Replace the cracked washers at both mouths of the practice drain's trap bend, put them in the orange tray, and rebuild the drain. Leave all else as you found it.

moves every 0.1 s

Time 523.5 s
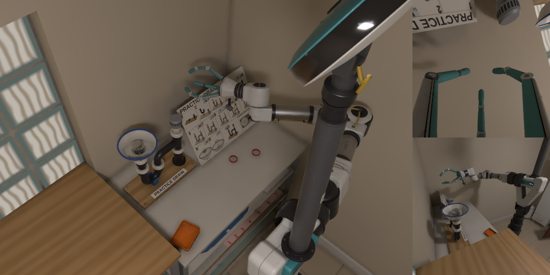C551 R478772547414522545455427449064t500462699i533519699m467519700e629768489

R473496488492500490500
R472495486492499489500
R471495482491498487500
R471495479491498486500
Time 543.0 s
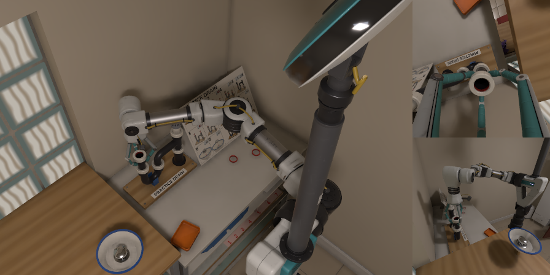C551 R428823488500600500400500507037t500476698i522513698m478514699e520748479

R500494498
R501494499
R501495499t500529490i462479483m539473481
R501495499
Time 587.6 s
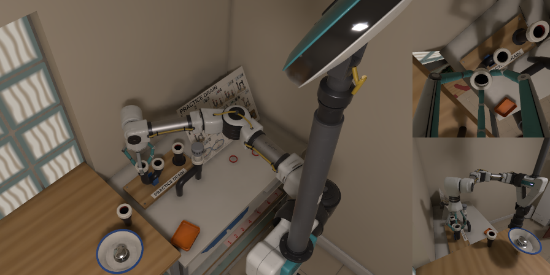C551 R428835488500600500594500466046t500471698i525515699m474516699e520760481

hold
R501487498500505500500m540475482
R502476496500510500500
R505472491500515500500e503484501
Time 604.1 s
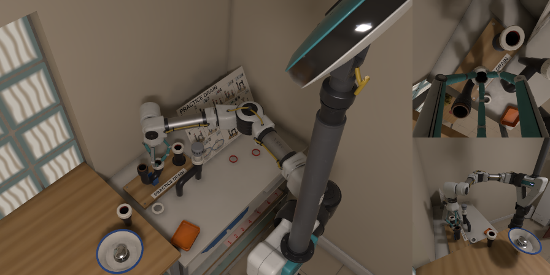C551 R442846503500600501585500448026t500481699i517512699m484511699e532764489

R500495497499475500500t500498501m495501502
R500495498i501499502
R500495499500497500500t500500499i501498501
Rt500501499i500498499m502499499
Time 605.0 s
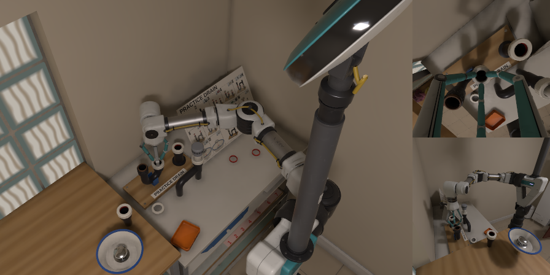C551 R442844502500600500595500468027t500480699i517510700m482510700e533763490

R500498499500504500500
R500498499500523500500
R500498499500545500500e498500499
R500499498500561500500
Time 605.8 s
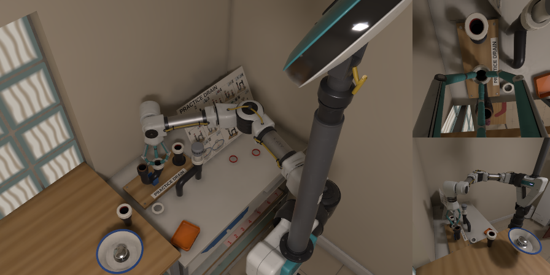C551 R442844502500600500509500400027t500480699i517510700m483510700e533762490

R501499499500569500500
R500498499500569500500
R501499498500569500500e496498499
R500500498500569500500
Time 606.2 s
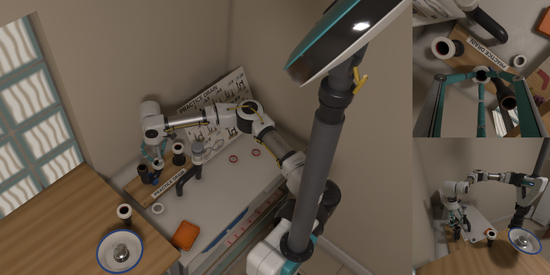C551 R442844502500600500432500427027t500480699i517510700m483510700e533762490

R500499498500569500500
R500498498500569500500e498499499
R500498499500569500500
R500498499500569500500
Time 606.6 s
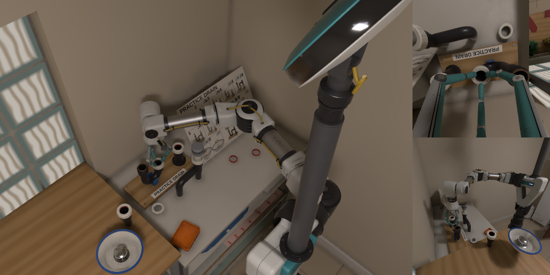C551 R442844502500600500400500501027t500480699i517510700m483510700e533761490

R500499499500569500500e499499499
R501499499500569500500
R501499499500569500500e498497499
R500499498500569500500
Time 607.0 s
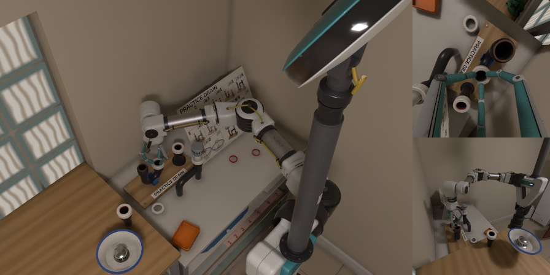C551 R442844502500600500433500575027t500480699i517510700m483510700e533760489

R500499498500570500500e497497498
R500499498501570500500
R501498499501569500500
R501498499500569500500e498497499
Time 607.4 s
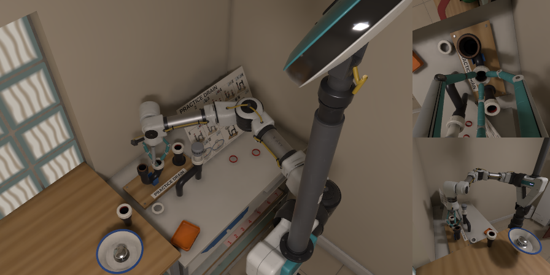C551 R442844502500600500511500599027t500480699i517510700m483510700e532759489

R500498499500569500500
R500499499500569500500
R500500498500565500500e498497498
R501505499501546500500
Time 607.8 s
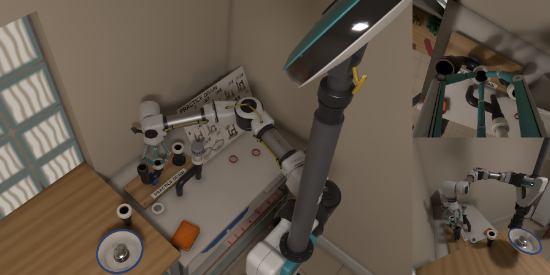C551 R442844502500600499579500561027t500480699i517510700m483510700e532757489

R500508499501524500500
R500509498
R500506498500498500500
R500506498500477500500
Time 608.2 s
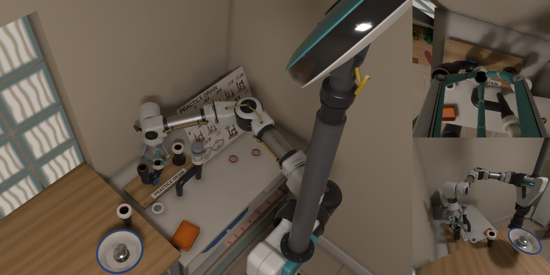C551 R442846502500600500585500553027t500480699i517510699m482510699e532757489

R500506498499454500500i500501500m501499500
R500506498499438500500e500508501
R500506498499432500500i500498500e501508501
R501505499500430500500t500504499i494495498m507497498e499506501
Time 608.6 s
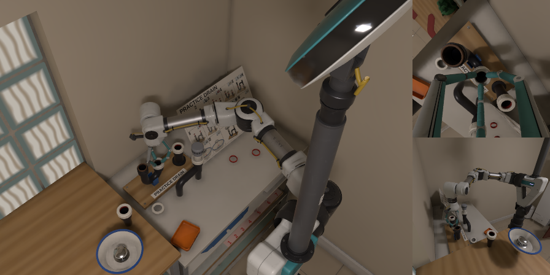C551 R442846502500600500531500595027t500480699i516511699m481509699e532758489

R501505499500429500500t500510497i487491496m514493496e499507501
R501505499500429499500t500515495i482488493m520490493e500508500
R502504500501430499500t500497502i507504503m495504503e501509501
R502503501500430500500t500492504e501507501
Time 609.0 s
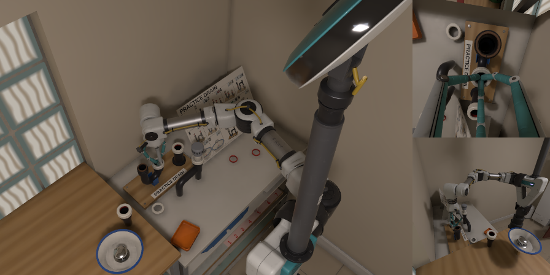C551 R442847502500600500450500586007t500488697i508504697m491505697e532761489

R501498499500430500500t500490504m489507504
R501499497500430500500t500492502i510505502m492506502
R500501497500430500500t500492502i509505502m492506502e497504499
R500501498500430499500t500490502i510505503m492506503
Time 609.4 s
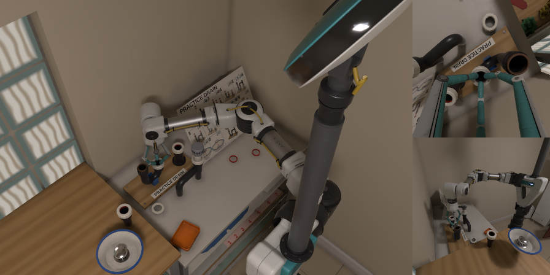C551 R442846502500600500402500520015t500485698i512507697m487506698e533762490

R501501498500430499500t500490502i511505503m491507503
R501502498500431499500t500489502i512506503m490508503e499505499
R501503498500431500500t500489502i512506503m490508503
R501503498500431500500i513506503m490509503
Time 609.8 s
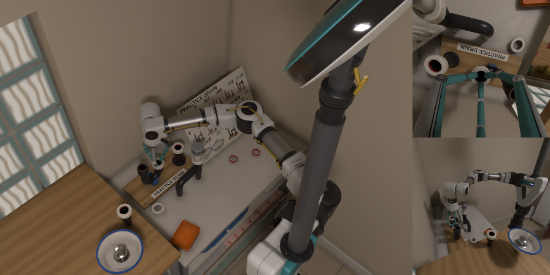C551 R441846502499600500419500441019t500483698i514508698m486507698e533762489

R501503499500430499500t500489503i513507504m489509504e498505499
R501503499500430499500t500488503i513507504m488510504
R501504499500430499500i514508504e498503499
R500504499500430500500t500487503i514508504m487510504e499505500
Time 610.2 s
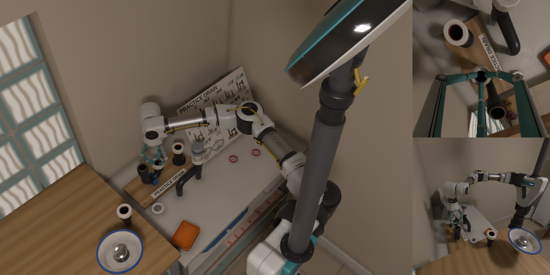C551 R442846502500600500489500401021t500483699i515508698m486508698e533763489

R500504499500430500500i514508504m487511504e499504499
R500504499500431500500t500486503i515509504m486511504e498503499
R500504499501431500500m485511504
R500505499501430500500t500485503i516509504m485511504
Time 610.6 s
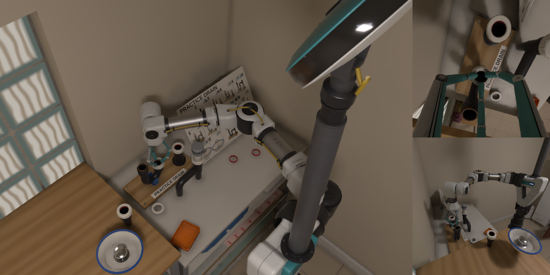C551 R442845502500600500566500425022t500483699i515509699m485509699e533763489

R500504499501434499500m484511504
R499499499500453499500t500484503
R499495498i517509504m484512504
R500496498t500497501i512506503e501497500
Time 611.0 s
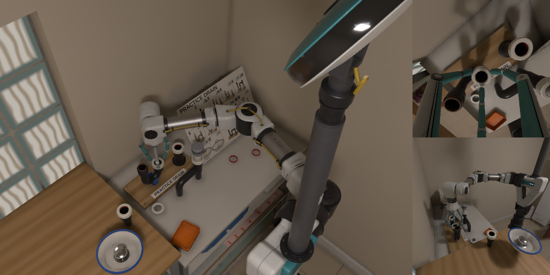C551 R442845502501600499594499467056t500467702i530517703m470519703e532764489

R501494498t500510499i494496499m507495499e500495500
Rt500512498i488493497m512491497
Ri488493497m511491497
Rm506495498
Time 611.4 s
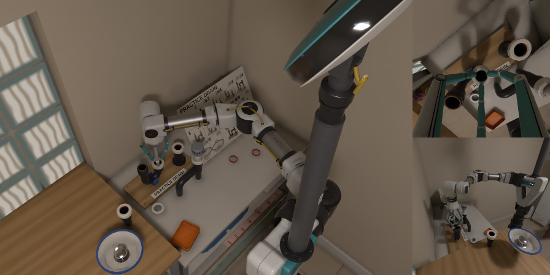C551 R442844502500600500595500468030t500479700i519511700m481511700e533762489

Ri497499499
hold
R500498498500503500500
R500498498500523500500
R500498499501545500500
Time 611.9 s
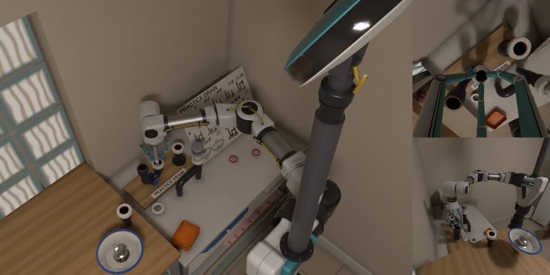C551 R442844502500600499592499461027t500480700i517510699m483510699e533762489

R500498499501561500500e499498499
R500498499501567500500
R500498498500569501500
R500499498500569500500e499501499
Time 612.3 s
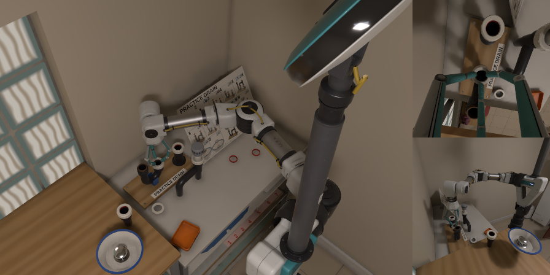C551 R442844502500600500539500408027t500480700i517510699m483510699e533762490

R501500499500569500500
R500499499500569500500e498498499
R500499498500569500500
R501498498500569500500e498497499
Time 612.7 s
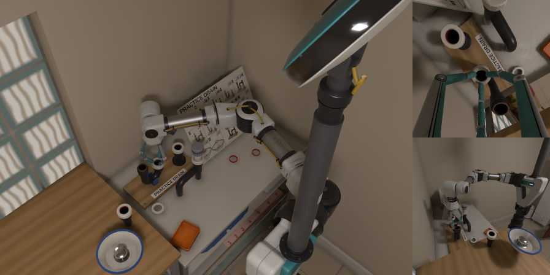C551 R442844502500600500458500409027t500480700i517510699m483510699e533761490

R500498498500569500500
R500498499500569500500e497496498
R500499499500569500500
R500499499500569500500
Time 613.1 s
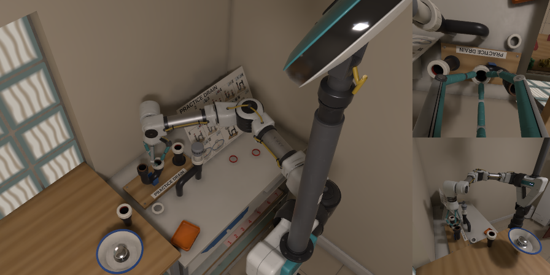C551 R442844502500600500405500470027t500480700i517510699m483510699e533760489

R501500498500569500500e498499499
R501499498500569500500
R500498498500569500500
R500498499500569500500e498499499
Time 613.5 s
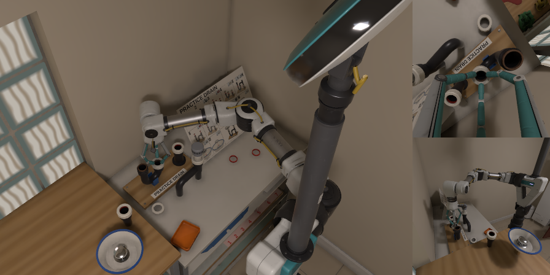C551 R442844502500600500414500551027t500480700i517510699m483510699e533759489

R500499499501569500500
R501499499501570500500e498496499
R501499498500569500500
R500498499500569500500
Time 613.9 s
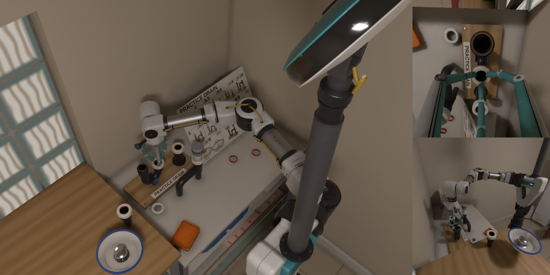C551 R442844502500600500480500598027t500480700i517510699m483510699e532758489

R500499499500569500500e498497498
R500499499501569500500
R500498499501569500500
R500499498500566500500e499497498
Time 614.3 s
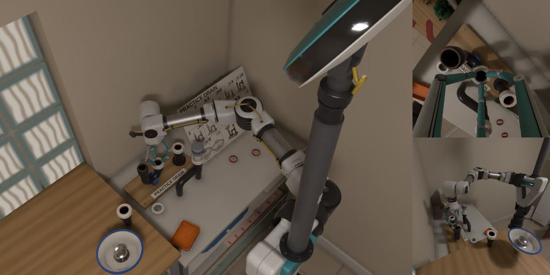C551 R442844502500600500559500581027t500480700i517510699m483510699e532756489

R500504498500546500500
R500509498500524500500
R500509498
R501506499501498500500
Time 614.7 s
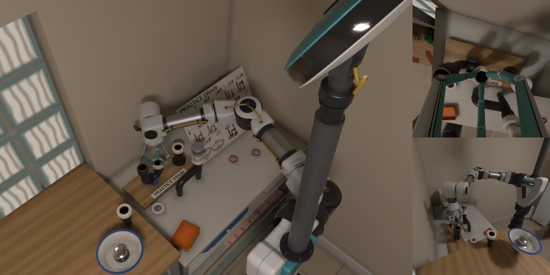C551 R442845502500600500586500551027t500480699i518511699m483510699e531756488

R501506499500477500500
R501506499500454500500e499507501
R501506499500438499500i500499501e499508500
R501506499500432499500m501500501e500509500
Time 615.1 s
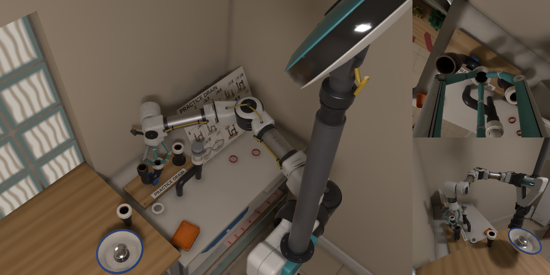C551 R442845502500600500558500581027t500480699i517511699m482509699e532757489

R500506499500430499500i501498501e501510500
R501506499500430500500m502501501e500508501
R501506499500429500500e500507501
R501506499500429499500i503498501e500507500
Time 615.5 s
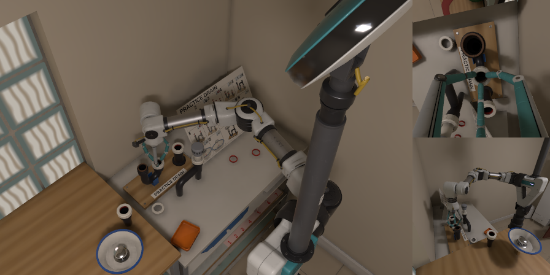C551 R442845502500600500479500598026t500479699i516510699m482509699e532758489

R501506499500429499500e500508500
R501506499500430499500i503499501m502502501e500508500
R501506499500430500500t500501501e500507501
R500506499500430500500i503501501m502503501
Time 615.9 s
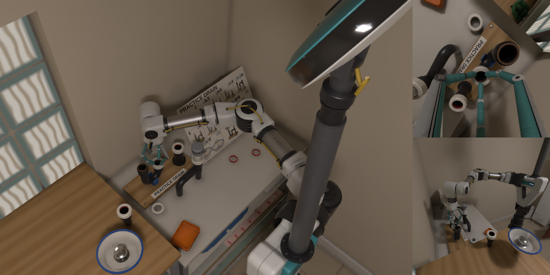C551 R442845502500600500414500550026t500479700i517508699m483508700e532759489

R500506499500429500500t500502500
R500507499500429500500e500509501
R500507499500429500500i502502501m501504500e500508501
R500507498500430500500t500502500m500504500e500507501
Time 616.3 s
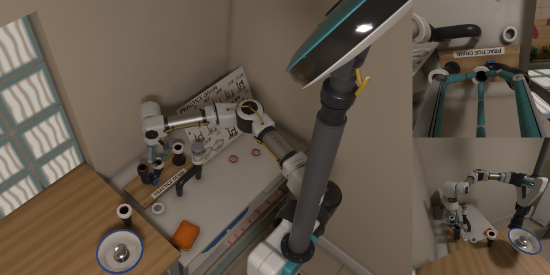C551 R442845502500600500405500470026t500480700i518508699m484509700e532761489

R500507498500430499500i501503501e501507500
R500506498500429500500t500502500m499503500e500507501
R499506498500429500500m498502501e500506500
R499506498500429500500i502503501e500506500
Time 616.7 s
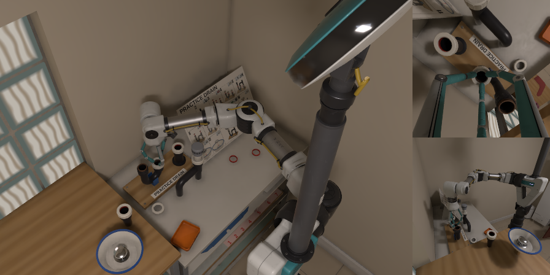C551 R442845502500600500458500409026t500480700i517509699m485511699e533762489

R499506498500429500500m498502501e500506500
R500506498500429500500m497502501e500506501
R500506498500429500500i501502501e500506501
R500506497500430499500t500499500m496502501e501507500
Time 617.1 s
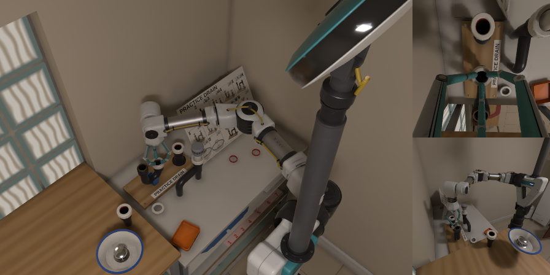C551 R442845503500600500540500408025t500482699i517511699m485511699e532762489

R500506497500430499500e501507500
R500505497500433499500t500498500m496502501e501506500
R501501498499452500500i501500502e501503501
R501496498t500497501m495501502
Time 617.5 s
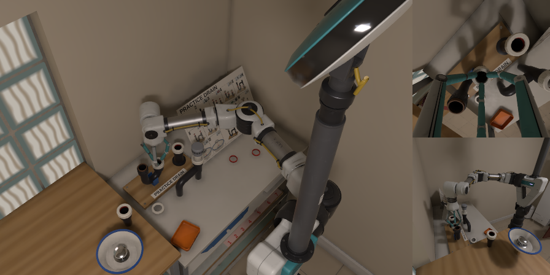C551 R442845502500600500592500460026t500481699i517512699m484510699e532763489

R501495498500491500500i502499502
Rt500499500i502498501m499500500
Rt500501499i500499499m502499499
Rt500501500i499499499m503499499
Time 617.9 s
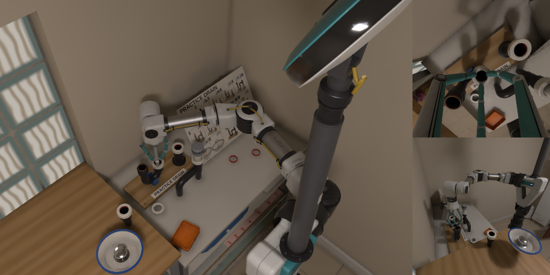C551 R442844502500600500595500468030t500480699i519510701m481511700e533762490

hold
Rm501499500
hold
R500498498500503500500
R500498499500523500500
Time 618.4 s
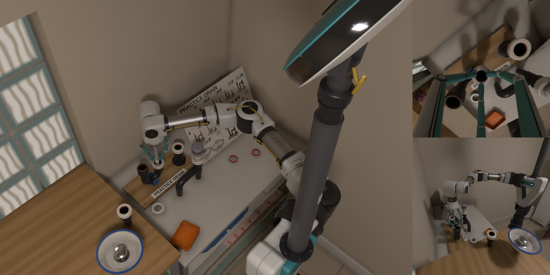C551 R442844502500600500594500465027t500480700i518510700m482510700e533762490

R500498499500545500500e498498498
R500499498500561500500
R500499498500567500500
R501499498500569500500e497499499
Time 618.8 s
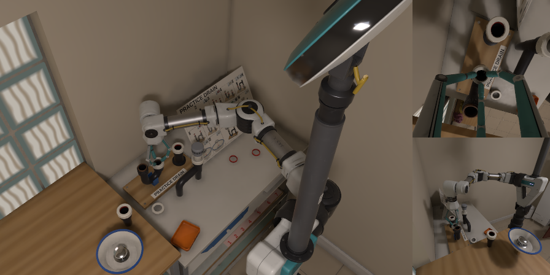C551 R442843502500600500548500413027t500480700i518510700m482510700e533761489

R501499499500569500500
R500498499500569500500
R500498499500569500500e498499499
R500499499500569500500
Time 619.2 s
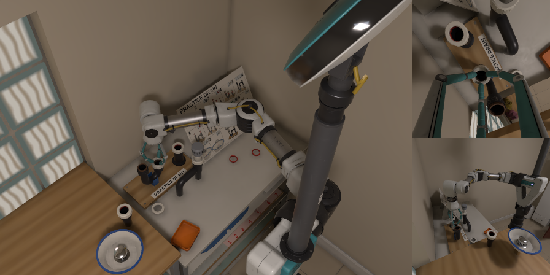C551 R442844502500600500468500405027t500480700i518510700m482510700e533761489

R500499499501569500500
R500499498501569500500e499499499
R500499498500569500500
R500499498500569500500e498496498
